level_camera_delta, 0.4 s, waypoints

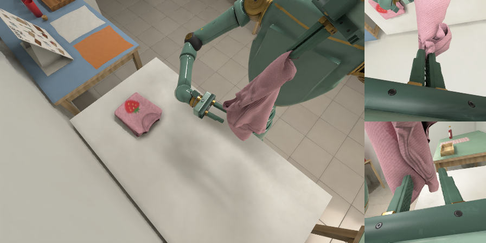R 162 670 333, 82 -4 -57, -57 2 -82, 41. L 248 301 310, -53 83 -14, 25 0 -97, 4. Base. Camera 948, -2 91 42, 100 2 0

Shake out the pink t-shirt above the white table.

R511498486500513500494 L500500500500500500497 B500500500
